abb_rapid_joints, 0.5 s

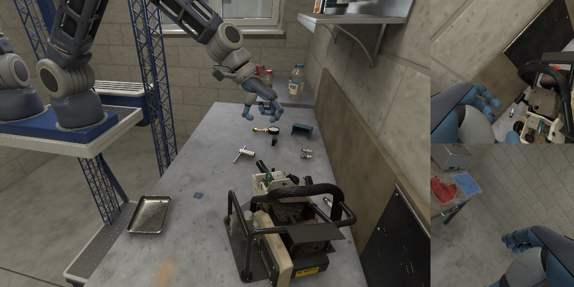R joints -28 -6 15 105 -28 55 54, 538 106 555, 0 0 -100, 100 0 0, 81, tips 13 -10 103, 18 89 104, 3 90 105, -11 90 102. L joints 79 35 -18 97 66 21 -59, 232 741 312, 15 2 -99, -7 -100 -3, 25, tips 13 -13 90, 13 -66 92, 5 -36 62, -8 -34 56. Torso joints 757. Camera 772 761 566, -83 -22 -51, -25 97 -2
T_ROB_R: MoveAbsJ [-27.7,-5.6,15.4,104.9,-28.2,55.4,54.4], vmax, fine, tool0;
T_ROB_R: g_MoveTo 80.6;
T_ROB_R: Set_thumb [12.5,-10.3,103.3];
T_ROB_R: Set_index [17.8,89.0,104.3];
T_ROB_R: Set_middle [3.3,89.6,105.3];
T_ROB_R: Set_ring [-10.6,89.9,102.2];
T_ROB_L: MoveAbsJ [79.3,35.0,-17.6,97.2,65.6,21.5,-58.8], vmax, fine, tool0;
T_ROB_L: g_MoveTo 25.2;
T_ROB_L: Set_thumb [12.9,-13.3,90.2];
T_ROB_L: Set_index [13.1,-66.0,91.7];
T_ROB_L: Set_middle [5.0,-36.3,62.4];
T_ROB_L: Set_ring [-8.4,-33.8,56.0];
Set_torso [757.4];

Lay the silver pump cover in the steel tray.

T_ROB_L: MoveAbsJ [68.3,45.8,-29.2,92.2,65.8,14.5,-33.0], vmax, fine, tool0;
T_ROB_L: g_MoveTo 25.3;
T_ROB_L: Set_thumb [13.0,-13.3,90.2];
T_ROB_L: Set_index [13.0,-65.8,91.6];
T_ROB_L: Set_middle [4.9,-36.8,62.0];
T_ROB_L: Set_ring [-8.4,-33.9,56.0];
